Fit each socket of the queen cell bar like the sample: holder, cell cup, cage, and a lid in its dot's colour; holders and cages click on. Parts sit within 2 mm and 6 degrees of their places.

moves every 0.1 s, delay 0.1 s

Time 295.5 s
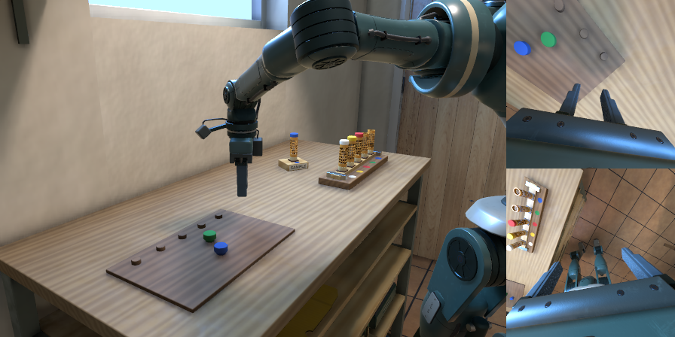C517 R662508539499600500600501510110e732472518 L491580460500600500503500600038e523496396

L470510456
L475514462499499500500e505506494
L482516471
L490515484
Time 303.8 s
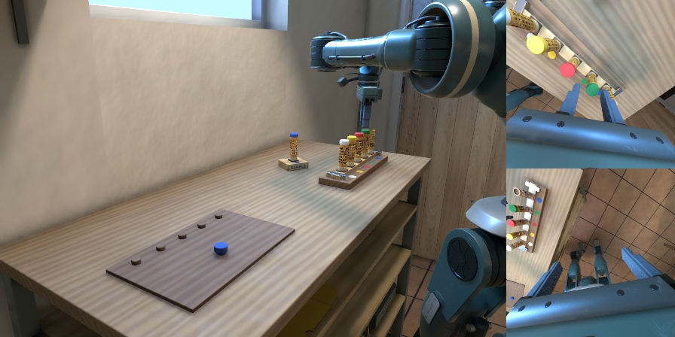C517 R662508539499600500600501510110e732472518 L588562571499600500510500600038e543504510

L459502465
L458507463499499500500
L459508462499498500500
L460508462
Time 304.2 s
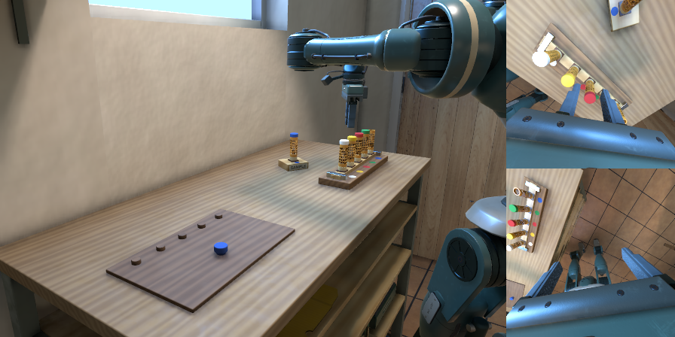C517 R662508539499600500600501510110e732473518 L574561559500600501508499600038e526503496

L461507462500499500500e470498454
L461508461500499500500
L462507460499498500500
L462508459499498500500
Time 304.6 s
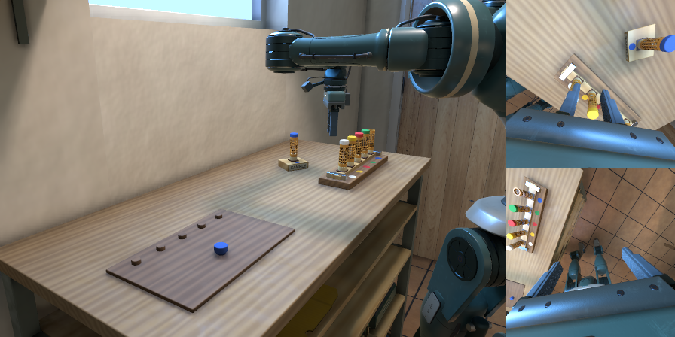C517 R662508539499600500600501510110e732472518 L557564543500600501506499600038e513503477

L463508458
L464508457500499500500
L465507457500498500500
L466507457
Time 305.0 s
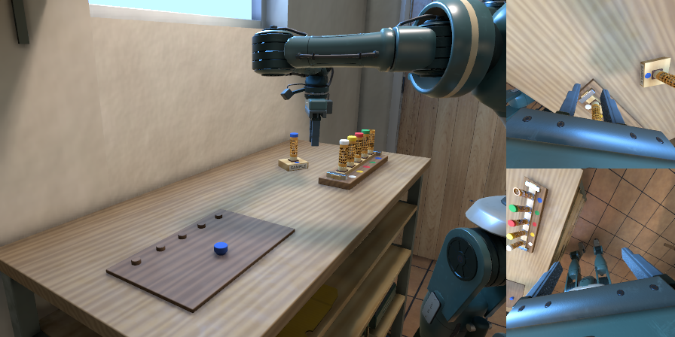C517 R662508539499600500600501510110e732472518 L539568524500600501503499600038e507503455

L467508457
L467508456499498501500
L468508455e507495449
L469507454500498500500e512495450
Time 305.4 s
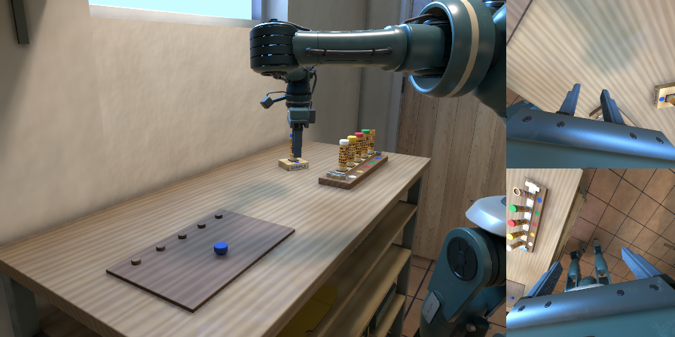C517 R662508539499600500600501510110e732472518 L527571508500600501502499600038e507501433

L470507453e515497453
L471508453500499500500
L472508453500498500500
L472508452
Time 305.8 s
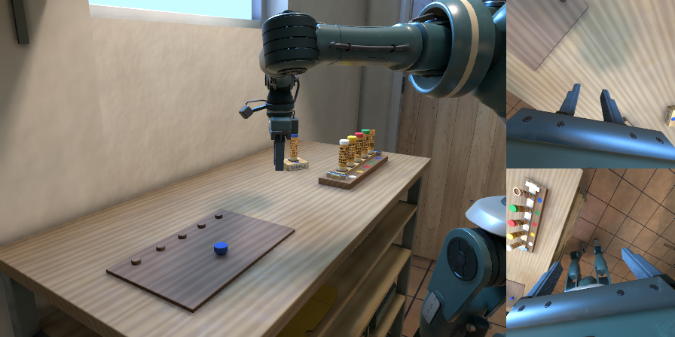C517 R662508539499600500600501510110e732472518 L513574488500600501499499600038e513499412

L473507451e522493465
L474507451499499501500e522496469
L475507451500498501500e523497471
L476507451500498500500e521497476
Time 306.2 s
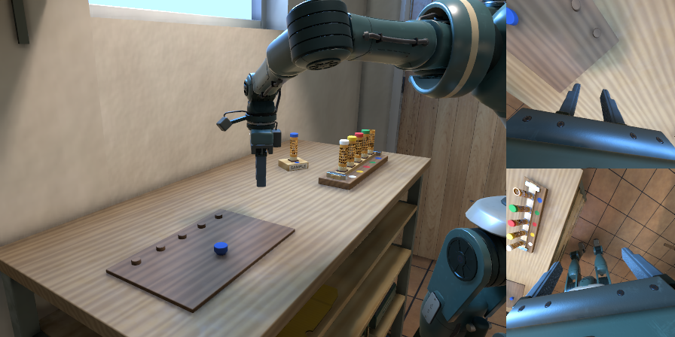C517 R662508539499600500600501510110e732473518 L500577465500600500497500600038e522496397

L476507450500498500500e520497479
L477508450e519499481
L479508449499499500500e518501483
L480509449500498500500
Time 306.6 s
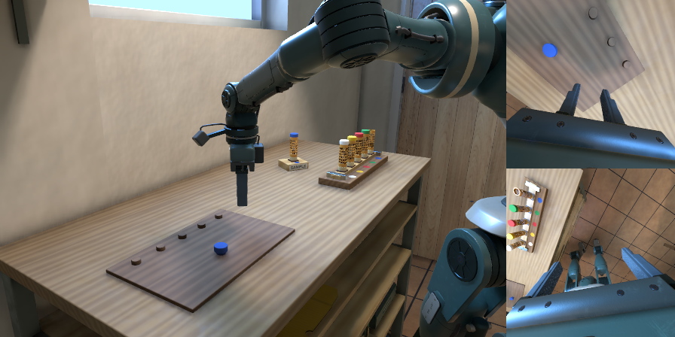C517 R662508539499600500600501510110e732473518 L490581444500600501495499600038e530495388

L482512454
L486517463e504499497
L491518476499499500500e497495503
L495515488e495500504
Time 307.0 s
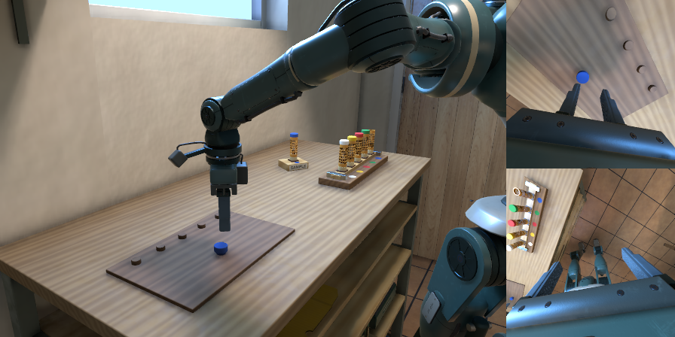C517 R662508539499600500600501510110e732472518 L482586425500600501493499600038e535496383

L498509497e496502503
L500504500
hold
hold
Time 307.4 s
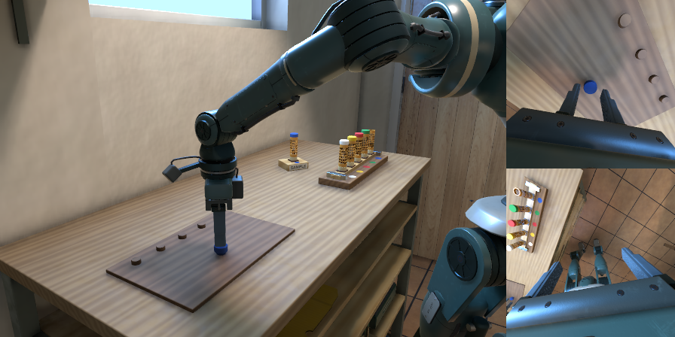C517 R662508539499600500600501510110e732472518 L481590422500600500492500600038e534496385

hold
L500507500
L500514501
L500515501
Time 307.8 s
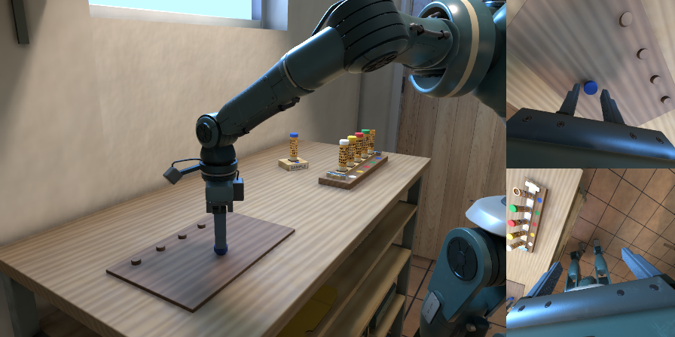C517 R662508539499600500600501510110e732472518 L481591422500600500492500600038e533496385

L500510500
L500505500
hold
hold
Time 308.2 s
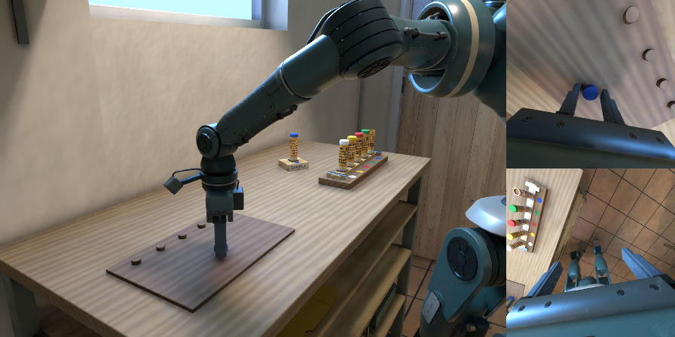C517 R662508539499600500600501510110e732472518 L481596422500600500492500600038e532498386

L500500500500500500486
hold
hold
hold
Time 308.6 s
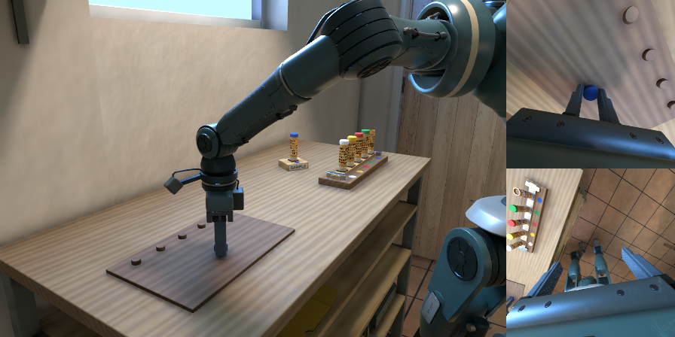C517 R662508539499600500600501510110e732472518 L481596422500600500492500600026e532498386

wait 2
L501491502
L502483506
L508480520500501500500e501491500
L513482536e496493504
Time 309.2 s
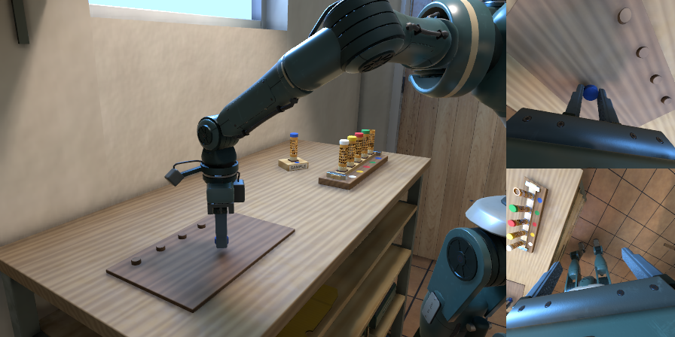C517 R662508539499600500600501510110e732472518 L482591424500600500492500600026e533496385

L518485547500502500500e490493510
L520489551e485495515
L522492551500501500500e484500516
L522492551500501500500e482501519
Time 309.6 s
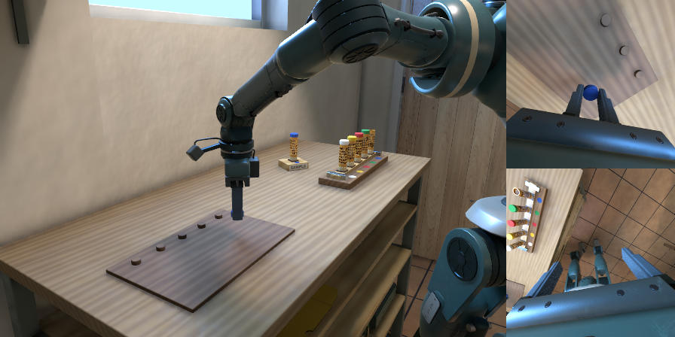C517 R662508539499600500600501510110e732472518 L490585444500600500494500600026e529493389

L523492550500502500500e481503521
L524492550e480504525
L524492550e480505526
L525492550500501500500e479508531
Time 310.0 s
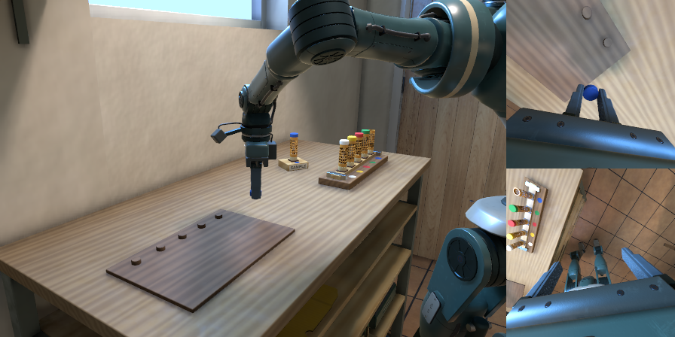C517 R662508539499600500600501510110e732472518 L499583462500600500496500600026e521494398

L526491549501502500500e480507534
L528492548501502499500e481508537
L528491548e483510538
L528491548500501500500
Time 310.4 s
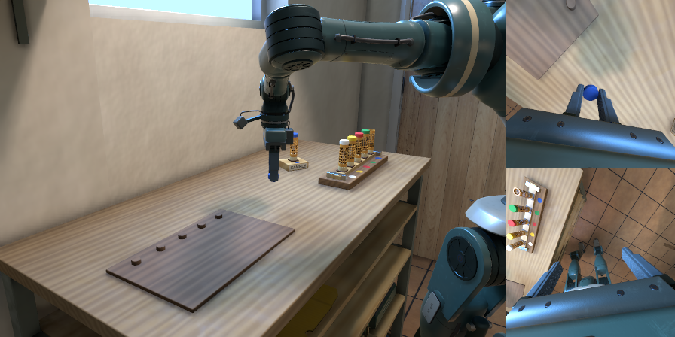C517 R662508539499600500600501510110e732472518 L511579485500600500498500600026e513497412

L529492547500502500500
L530491547
L531491546500502500500
L532491546
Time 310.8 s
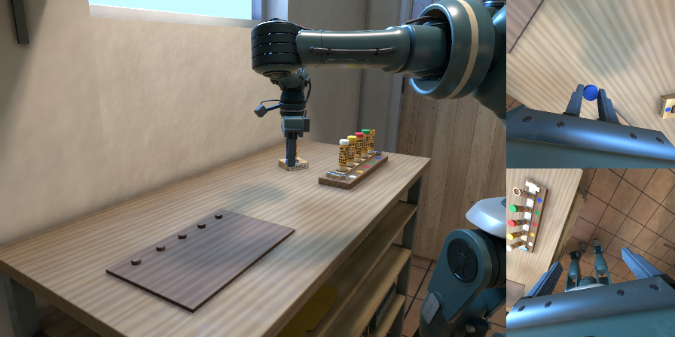C517 R662508539499600500600501510110e732473518 L522576503500600500500500600026e507501431

L532492546500501499500e498505553
L533492545500501499500e502502552
L534491544501502500500e507501553
L535492543
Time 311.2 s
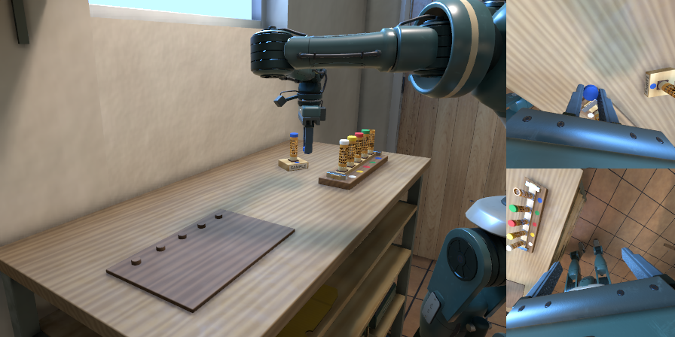C517 R662508539500600500600500510110e732472518 L538571524500600500502500600026e506504453

L535492543500501500500
L536492542500501500500
L536491541500502500500
L537491541
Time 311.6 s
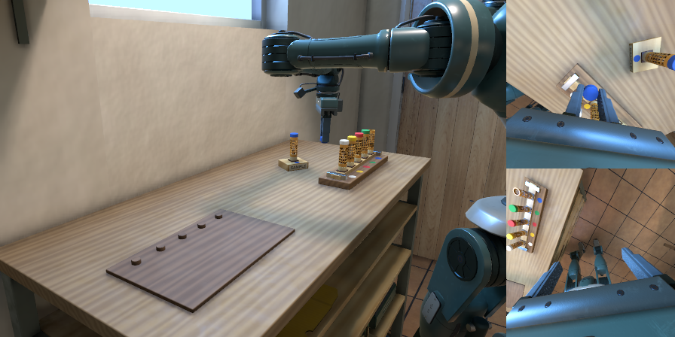C517 R662508539500600500600500510110e732472518 L553568542500600500504500600026e513505475

L538491541501501499500
L539491540501502499500
L539492539
L540492539
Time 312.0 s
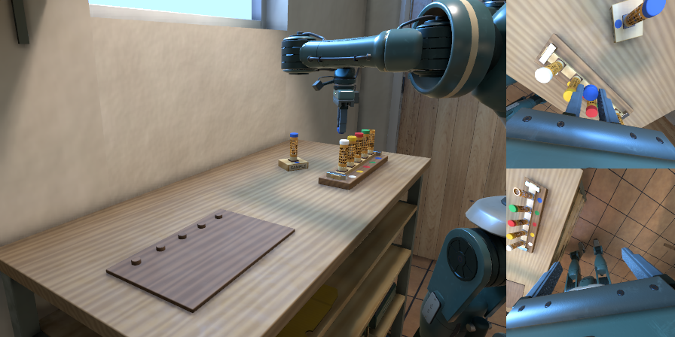C517 R662508539500600500600500510110e732472518 L570564559500600500506500600026e525505494

L540492538500501500500e542494536
L541492537500502500500
L541493537
L541497535501501500500
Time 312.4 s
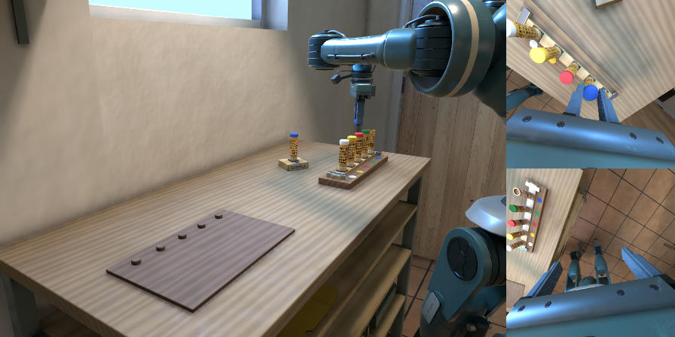C517 R662508539500600500600500510110e732472518 L585561573500600499508501600026e543503510

L533504528501501500500
L523512520501501500500
L512515511
L504512504
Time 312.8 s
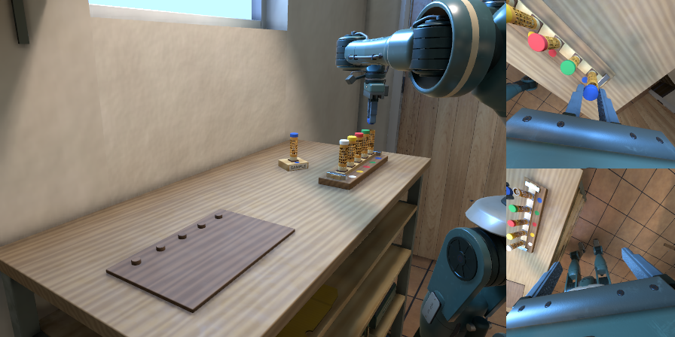C517 R662508539499600500600501510110e732472518 L600563585500600500509500600026e562504518

L500508501
L500505500
L500503500
hold
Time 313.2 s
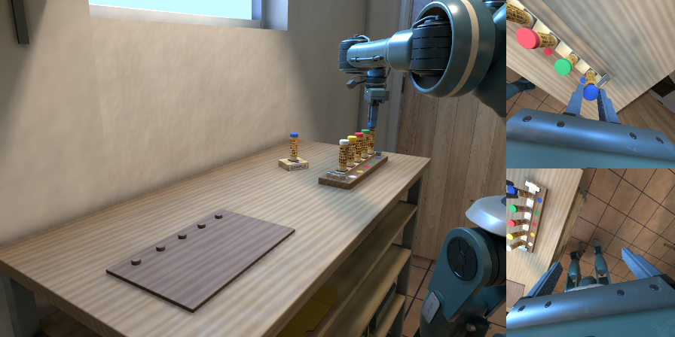C517 R662508539499600500600501510110e732472518 L600566586500600500509500600026e564506519

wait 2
L500501500
L500503500
L500505500
L500505500
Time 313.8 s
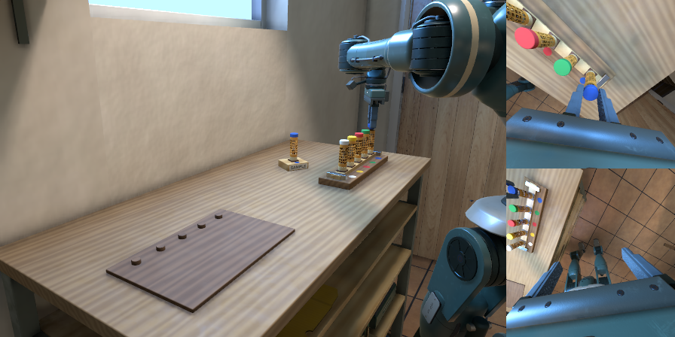C517 R662508539499600500600501510110e732472518 L600567586500600500509500600026e564506519

L500505500
L500505500
hold
hold
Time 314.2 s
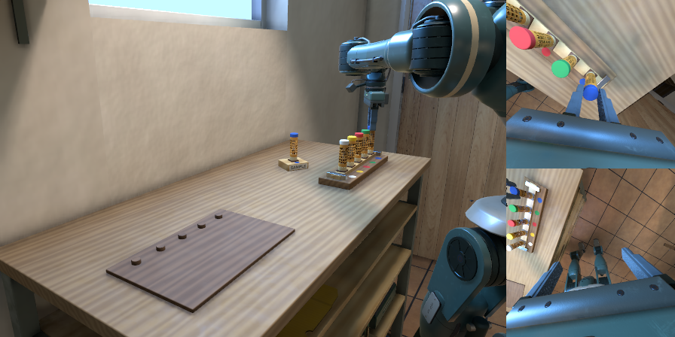C517 R662508539499600500600501510110e732472518 L600569586500600500509500600026e564507519

L500500500
hold
L500500500500500500512
hold
hold
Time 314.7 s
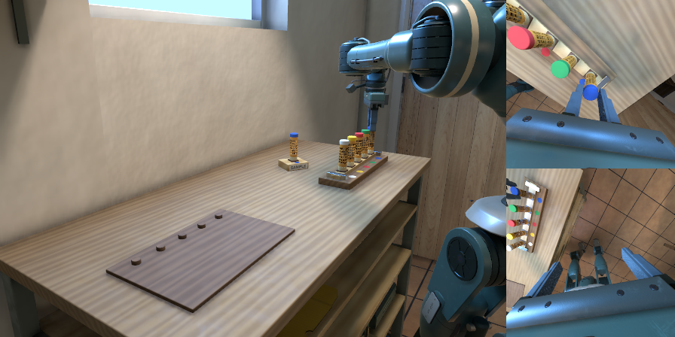C517 R662508539499600500600501510110e732472518 L600570586500600500509500600032e564508519

hold
hold
L500494500
L501487500
L504476500
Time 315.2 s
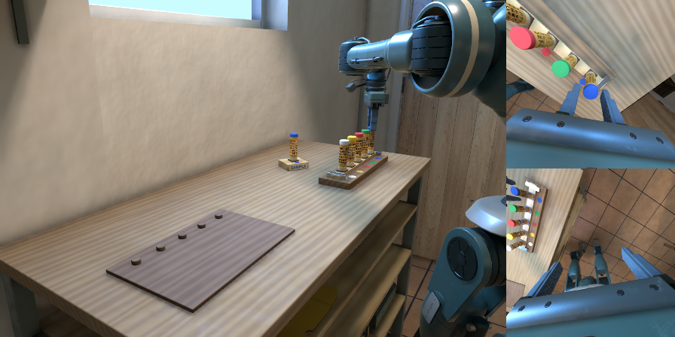C517 R662508539499600500600501510110e732472518 L600568585500600500509500600038e564507519

L508469500
L519467498
L529470497
L538476497
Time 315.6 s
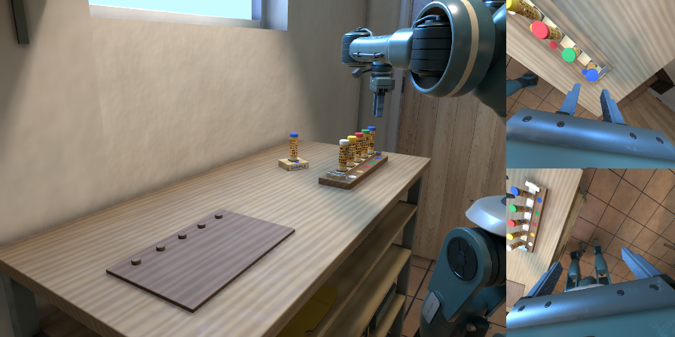C517 R662508539499600500600501510110e732472518 L604557585500600501509499600038e566502519

L542483497
L538489497
L529494497
L517497498
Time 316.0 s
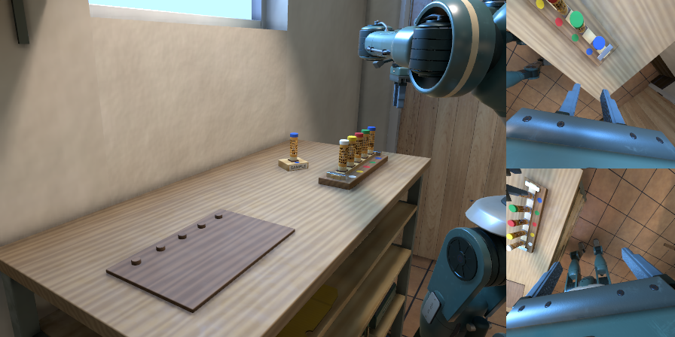C517 R662508539499600500600501510110e732472518 L620549584500600500509500600038e577498521

L508499499
L502499500
hold
hold
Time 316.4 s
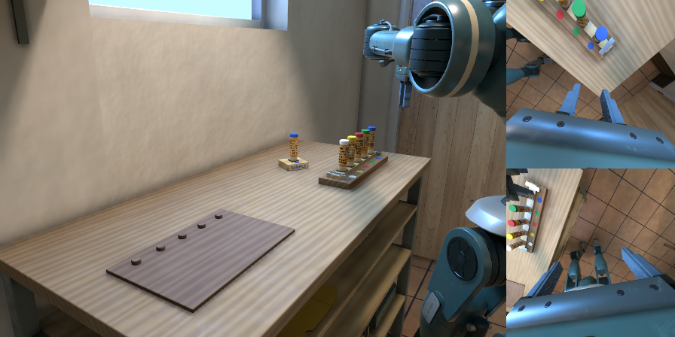C517 R662508539499600500600501510110e732472518 L625548583500600501509499600038e581497521

hold
hold
hold
hold
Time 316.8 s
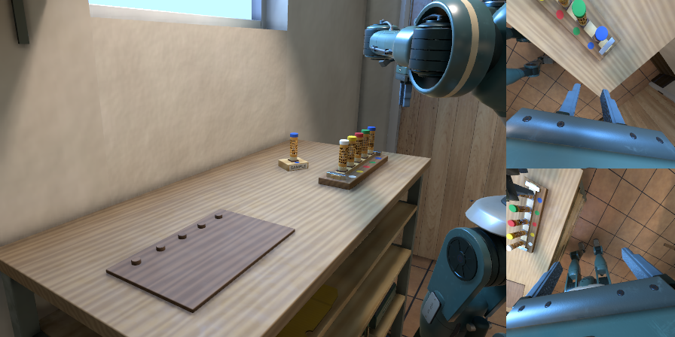C517 R662508539499600500600501510110e732472518 L625548583500600501509499600038e581497521

hold
hold
hold
hold
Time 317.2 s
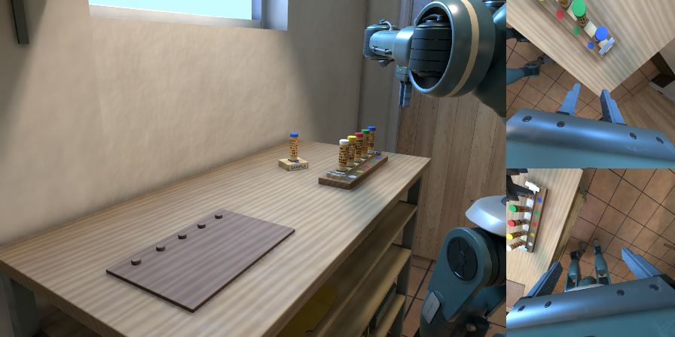C517 R662508539499600500600501510110e732472518 L625548583500600501509499600038e581497521

done
